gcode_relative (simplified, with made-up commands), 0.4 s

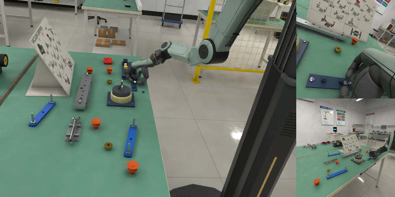R 493 -354 804, 15 15 -98, 97 -20 12, 11, tips 22 35 129, 24 78 130, 8 52 89, -13 49 79. Base. Camera 316 927 1432, 6 -87 -48, -98 -13 11

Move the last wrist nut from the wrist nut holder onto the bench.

G91 G1 X0.0 Y0.0 Z0.0 A0.0 B0.0 C0.0 S3.2
M100 (thumb) 0.0 2.0 0.0
M100 (index) 0.0 -4.6 0.1
